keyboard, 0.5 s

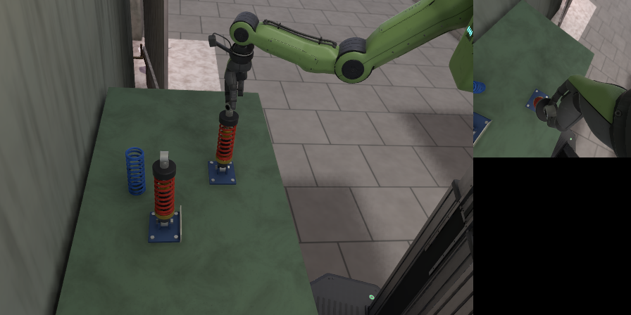R 57 645 956, 3 83 -56, -5 56 83, 10, tips 9 30 124, 19 66 125, 7 45 63, -10 43 55. Base. Camera 916, 8 66 75, 99 -11 0

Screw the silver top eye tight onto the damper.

> z15 thumb 4 -13 0 index -2 10 0 middle 0 0 6 ring 0 -1 5
